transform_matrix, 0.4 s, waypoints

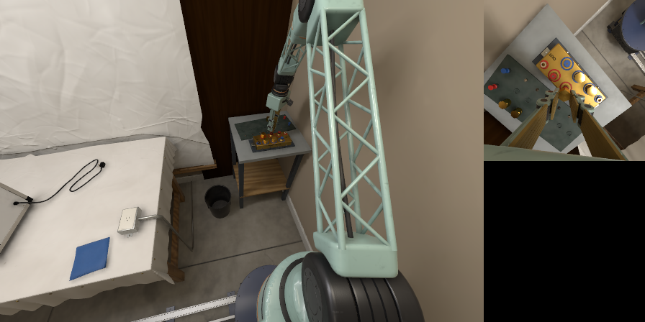R 907 -188 125, 4 2 -100, -64 77 -1, 28. Camera 55 194 859, 63 -13 -77, -20 -98 0
matrix: -0.770 -0.636 0.040 0.907 -0.636 0.772 0.024 -0.188 -0.047 -0.007 -0.999 0.125; gripper: 0.028

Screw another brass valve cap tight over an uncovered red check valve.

matrix: -0.692 -0.721 0.023 0.902 -0.721 0.693 0.022 -0.187 -0.032 -0.001 -0.999 0.116; gripper: 0.019
